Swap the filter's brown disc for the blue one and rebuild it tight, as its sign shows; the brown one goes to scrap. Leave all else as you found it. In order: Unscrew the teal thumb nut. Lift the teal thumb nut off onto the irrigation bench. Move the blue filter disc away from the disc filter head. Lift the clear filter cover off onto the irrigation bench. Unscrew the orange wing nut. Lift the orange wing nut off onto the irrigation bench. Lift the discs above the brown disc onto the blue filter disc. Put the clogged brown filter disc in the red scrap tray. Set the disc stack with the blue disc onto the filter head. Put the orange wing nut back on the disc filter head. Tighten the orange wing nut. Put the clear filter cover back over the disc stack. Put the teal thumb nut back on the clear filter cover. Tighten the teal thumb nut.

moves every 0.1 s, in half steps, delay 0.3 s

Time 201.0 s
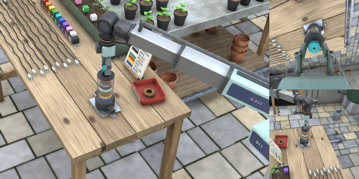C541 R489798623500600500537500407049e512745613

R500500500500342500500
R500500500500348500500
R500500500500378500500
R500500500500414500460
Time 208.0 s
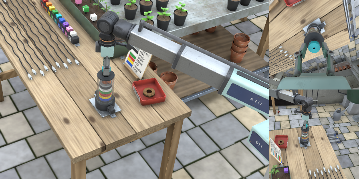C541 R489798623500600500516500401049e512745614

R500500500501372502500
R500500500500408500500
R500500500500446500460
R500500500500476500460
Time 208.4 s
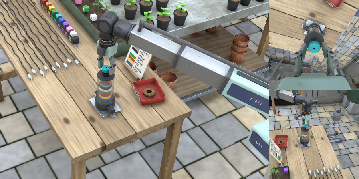C541 R489798623500600500578500438049e512745614

R500500500500492500460
hold
R500500500500500500462
hold
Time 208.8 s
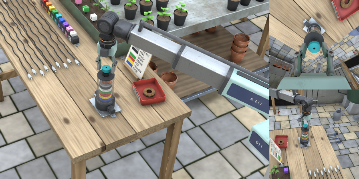C541 R489798623500600500597500475046e512745614

R500500500500522500500
R500500500500564500500
R500502500500604500500
R500500500500628500500
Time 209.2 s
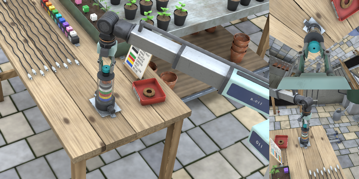C541 R489798623500600500597500475034e512745614

R500502500500634500500
R500502500500636500500
R500502500500636500500
R500500500500638500500
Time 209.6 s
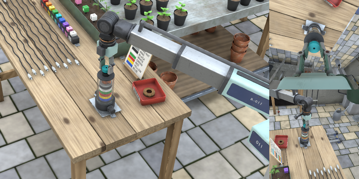C541 R489798623500600500569500428034e512745614

R500500500500638500500
R500500500500638500500
R500500500500636500500
R500500500500636500500
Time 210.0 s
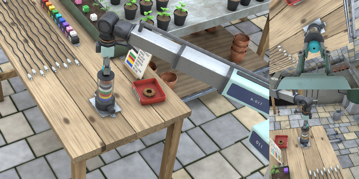C541 R489798623500600500499500400034e512745613

R500500500500636500500
R500500500500638500500
R500500500500638500500
R500502500500638500500
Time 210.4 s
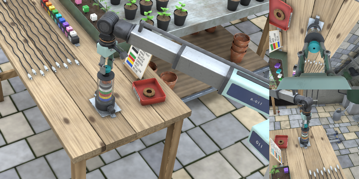C541 R489798623500600500429500429034e512745613

R500502500500636500500
R500500500500636500500
R500500500500630500500
R500500500500620500500
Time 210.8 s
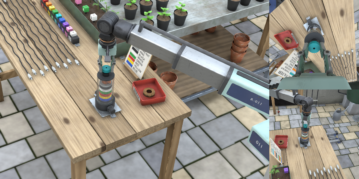C541 R489798623500600500400500500034e512745613

R500500500500602500500
R500500500500586500500
R500500500500562500500
R500500500500538500500
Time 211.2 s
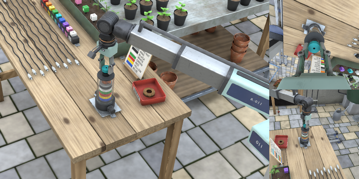C541 R489798623500600500425500566034e512745613

hold
hold
hold
hold
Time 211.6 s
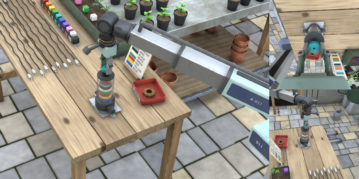C541 R489798623500600500449500586034e512745613

R500500500500506500520
hold
hold
hold
R500490500
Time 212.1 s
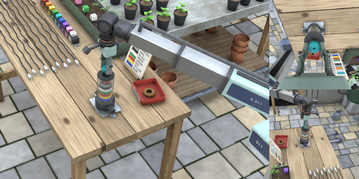C541 R489798623500600500450500587040e512745613

R500468500
R503448498500500500509
R509434496
R516432492500500500523
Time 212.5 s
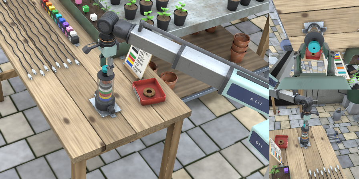C541 R489797623500600500451500587055e512745613

R526430488
R540434484500500500515
R557438477
R570446471500500500509
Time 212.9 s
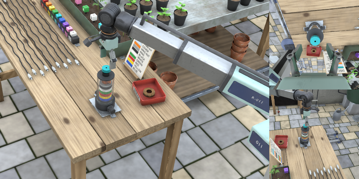C541 R490788622500600500451500587076e513737613

R575454468
R576466467
R576474467
R567482471
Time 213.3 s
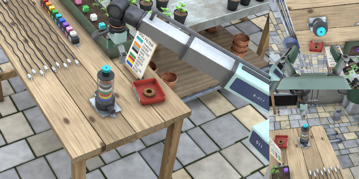C541 R500777618500600500452500587096e520728610

R549488480
R528494489
hold
R503500498
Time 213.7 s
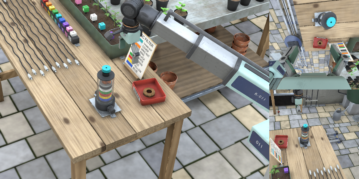C541 R512772613500600500452500587096e533724604

hold
hold
hold
hold
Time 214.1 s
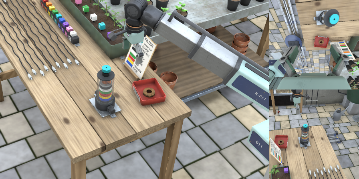C541 R514772612500600500452500587096e536723603

hold
hold
hold
hold
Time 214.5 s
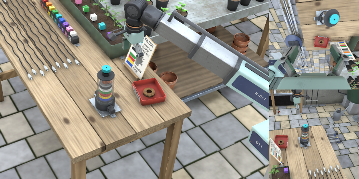C541 R514772612500600500452500587096e536723603

hold
hold
hold
hold
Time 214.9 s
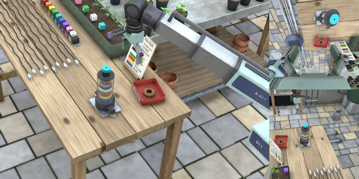C541 R514772612500600500452500587096e536723603

done
